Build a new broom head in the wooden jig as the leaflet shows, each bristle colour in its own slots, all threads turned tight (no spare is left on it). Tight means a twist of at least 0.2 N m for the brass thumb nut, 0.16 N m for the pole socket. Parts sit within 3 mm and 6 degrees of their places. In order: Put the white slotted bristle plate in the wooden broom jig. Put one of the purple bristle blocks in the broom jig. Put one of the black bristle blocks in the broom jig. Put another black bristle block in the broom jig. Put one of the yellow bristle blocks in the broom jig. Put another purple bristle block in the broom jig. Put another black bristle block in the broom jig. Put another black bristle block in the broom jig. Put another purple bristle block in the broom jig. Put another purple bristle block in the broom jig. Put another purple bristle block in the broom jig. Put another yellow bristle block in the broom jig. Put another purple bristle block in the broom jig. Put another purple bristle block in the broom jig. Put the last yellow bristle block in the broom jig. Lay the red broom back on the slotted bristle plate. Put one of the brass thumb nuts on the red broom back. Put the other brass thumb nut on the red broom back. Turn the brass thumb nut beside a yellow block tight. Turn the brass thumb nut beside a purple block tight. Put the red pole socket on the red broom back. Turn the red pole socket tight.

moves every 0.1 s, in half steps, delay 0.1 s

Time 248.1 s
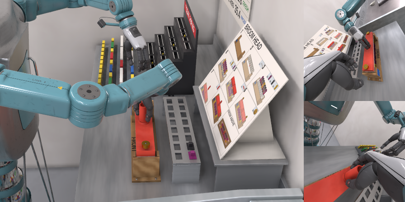C532 R495693543499600500448500586034t515522624i524571626m507572625e460642476 L487672592500600500434500575040t515481624i524426625m506426625e423631663

hold
hold
hold
R503500501499502498500t500504500i499494500m500495500
R503502501499504498500
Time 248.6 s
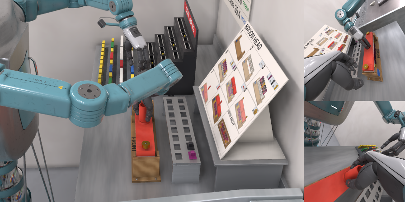C532 R495693543500600500449500586033t515523624i524570626m507571625e460642475 L488672592500600500434500575040t515481624i524426625m506426625e423631663

R502502499500506500500t500504500i500494500
R500500500500512500500t500499500i500494500m500495500
R500500500500548500500i500499500m500495500
R500502500500586500500m500495500e485498413
R499502498502598499500m500495500
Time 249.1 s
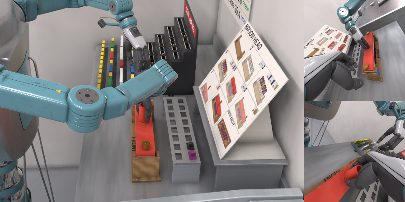C532 R495693543500600499472501596026t515523624i524565626m507564625e459642470 L488672593500600500434500575040t515481624i524426625m506426625e423631663

R499498498502592499500t500501500i500498499m499500500
R500500500502588499500t501508499i499495499m499497499
R500500500500586500500t501514497i499492498m499494497e493490474
R499500498500586500500t502518496i499491498m500491496
R500500500502592499500
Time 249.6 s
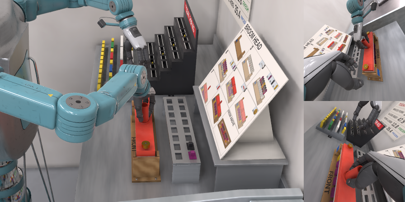C532 R495693543500600499558501582022t514526624i524563625m506564626e456639455 L488672592500600500434500575040t515481624i524426625m506426625e423631663

R500500500502598499500i499491497m500490496
R500500500502604499500
R499500503500608500500e515518572
R499498503500610500500
R499498503500610500500t503515496i498493498
